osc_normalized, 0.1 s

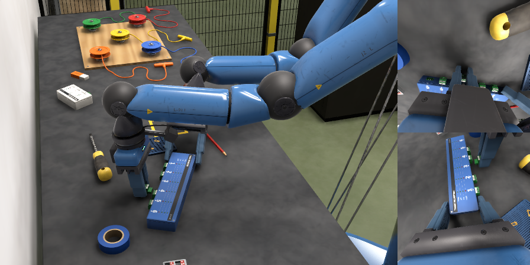R 568 137 872, 8 70 -71, 99 -11 0, 65. L 653 251 868, -12 2 -99, -12 -99 0, 15. Base. Camera 475 1090 1565, 5 -84 -54, -100 -6 0

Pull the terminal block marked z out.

[0.000, 0.000, 0.000, 0.000, 0.000, 0.000, -0.85, 0.015, 0.095, 0.004, 0.000, 0.000, 0.000, 1.00, 0.000, 0.000, 0.000]
